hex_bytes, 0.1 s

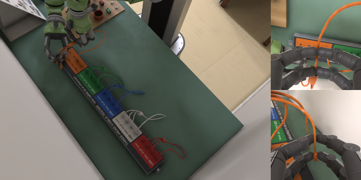R -267 903 478, 9 24 -97, -96 -25 -15, 0, tips 18 -7 146, 18 7 146, -18 9 147, -18 -11 147. L -168 840 531, -10 99 -12, 75 0 -66, 0, tips 18 8 132, 18 -5 132, -18 -6 132, -18 7 132. Base. Camera 980, 6 93 36, 100 -6 0

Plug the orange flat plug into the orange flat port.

8077E77D48897DF80EFFF8008008008008008008008008008008008007DB84680A81F80A8E5FFF7F781A8138007E78198007E7820800820819800800800
